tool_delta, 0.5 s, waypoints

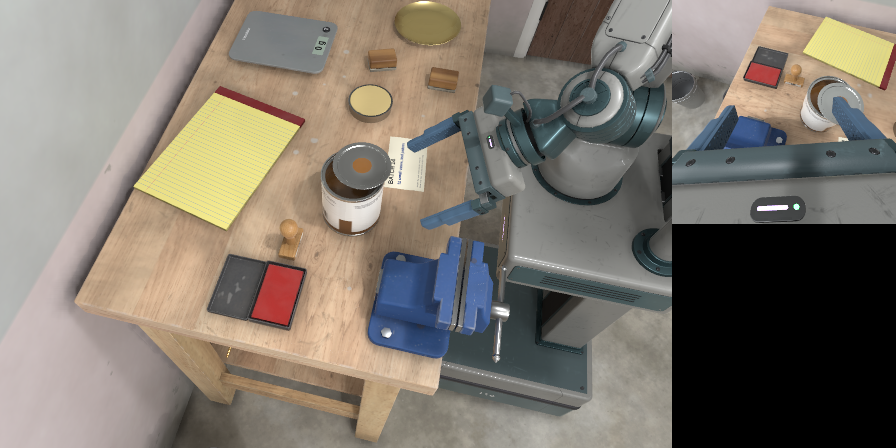R 119 573 408, -77 64 0, -9 -10 99, 110. Camera 817, 0 86 51, 100 0 0

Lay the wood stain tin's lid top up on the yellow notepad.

R473616597512477507500
